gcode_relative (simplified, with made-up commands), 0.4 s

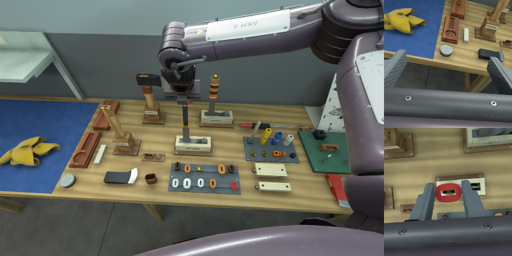R 593 -96 321, 45 -12 -89, -27 -96 0, 35. L 264 541 305, 88 -24 -42, -22 -97 10, 110. Base. Head -13 52. Camera 127 -15 760, 60 -14 -79, -22 -97 0

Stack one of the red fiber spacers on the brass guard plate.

T1 G91 G1 X-0.1 Y0.5 Z-19.7 A0.0 B0.0 C0.5 S30.4
T2 G91 G1 X-0.1 Y0.3 Z-0.1
